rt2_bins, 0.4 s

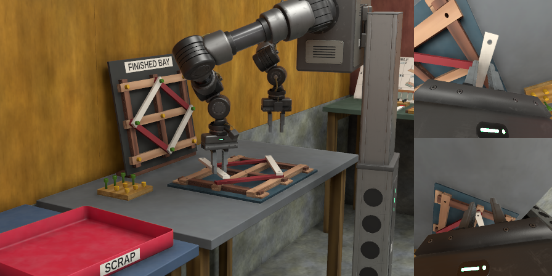R 300 -219 933, 0 0 -100, -91 -42 0, 33. L 359 258 883, 0 0 -100, 77 64 0, 22. Base. Camera -352 2195 1432, 35 -91 -21, -93 -36 0

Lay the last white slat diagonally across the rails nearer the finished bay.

0 128 128 128 128 128 128 178 148 79 120 129 127 87 254 128 128 128
